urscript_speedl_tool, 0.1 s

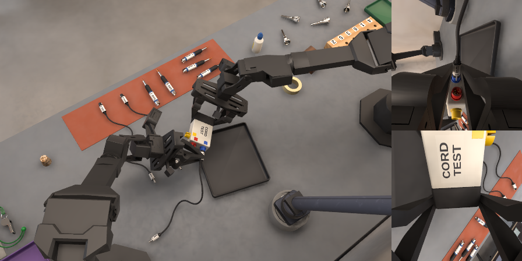R 60 837 467, -41 91 -10, -90 -38 19, 58. L 45 823 348, 90 42 10, -42 91 -7, 11. Camera 936, 4 89 45, 100 -5 0

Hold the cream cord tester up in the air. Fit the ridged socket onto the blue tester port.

speedl(in_tool([0.000, 0.000, 0.000, 0.00, 0.00, 0.00]), a=5) # right
rq_move(51) # right
speedl(in_tool([0.000, 0.000, 0.000, 0.00, 0.00, 0.00]), a=5) # left
rq_move(102) # left
